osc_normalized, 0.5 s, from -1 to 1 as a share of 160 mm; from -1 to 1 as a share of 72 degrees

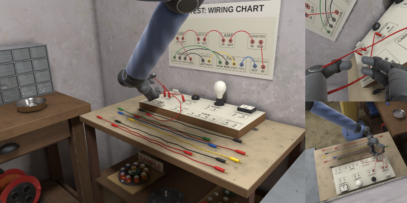R 947 -113 137, 91 15 -38, -26 -51 -82, 23, tips 0 -22 157, 15 22 159, -15 24 160. Base. Camera -94 -908 496, 75 58 -32, 60 -80 -4

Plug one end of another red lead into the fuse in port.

[-0.107, -0.062, 0.055, 0.252, 0.171, 0.041, 0.59, 0.000, -0.037, 0.015, 0.000, 0.029, 0.007, 0.000, 0.026, 0.011, 0.001, 0.001, -0.001]
